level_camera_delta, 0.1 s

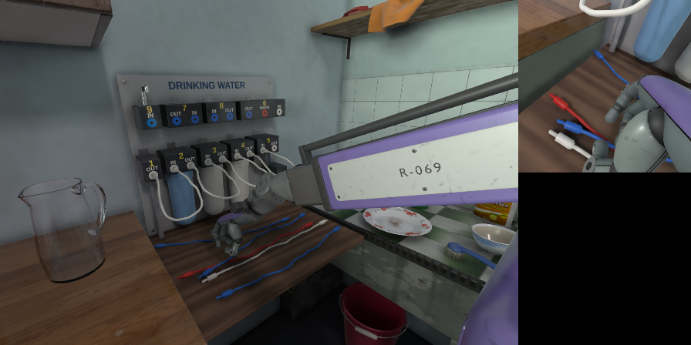R -112 400 556, -25 93 -27, -70 2 71, 9, tips 18 28 104, 18 67 105, 6 36 87, -9 31 78, -19 32 70. Base. Camera 462, -1 31 95, 100 3 0

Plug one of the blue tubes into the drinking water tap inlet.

R481521504503500501499t500499500i500500500m500500500r500500500l501500499 B500500500
